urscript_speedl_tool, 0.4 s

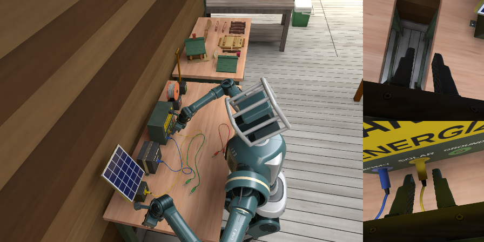R -168 1247 1206, -50 86 13, 25 0 97, 27. L -260 1113 539, -50 85 12, 25 1 97, 27. Base. Camera 1298, -6 69 72, 100 9 0

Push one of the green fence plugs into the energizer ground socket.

speedl(in_tool([-0.033, -0.012, -0.123, 0.11, 0.00, -0.16]), a=5) # right
rq_move(193) # right
speedl(in_tool([0.000, 0.000, 0.000, 0.00, 0.00, 0.00]), a=5) # left
rq_move(193) # left
set_base([0.000, 0.000, 0.000])
